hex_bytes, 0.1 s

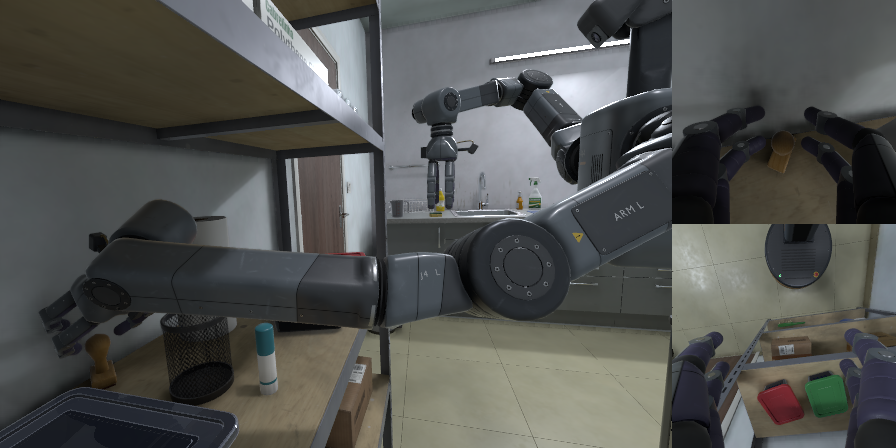R 301 69 889, 0 100 0, -37 0 -93, 151, tips 22 -87 176, 22 87 176, -22 87 176, -22 -87 176. L -424 222 498, -70 61 37, 46 0 89, 49, tips 22 34 176, 22 -34 176, -22 -34 176, -22 34 176. Camera 321, -1 13 99, 100 5 0

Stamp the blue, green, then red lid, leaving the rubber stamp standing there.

8008008008008008000008008008008008008008008008008008008007FD7FF817800800800ACF80080080080080F7FF80080F7FF800800800
